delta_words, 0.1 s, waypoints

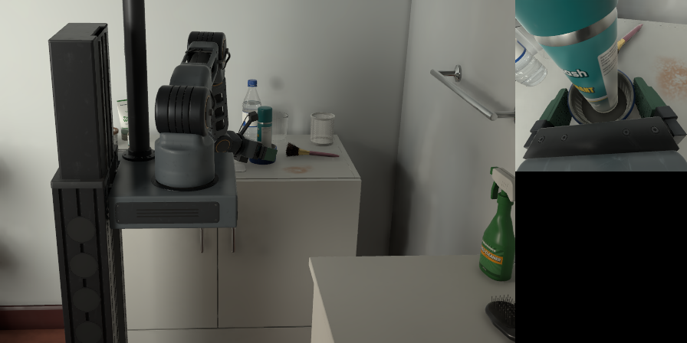R 25 730 2140, 71 37 59, 64 -1 -77, 94. Camera 728, 1 35 94, 100 -2 0

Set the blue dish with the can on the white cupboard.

R left 7 up 2 near 6 tipaway 0
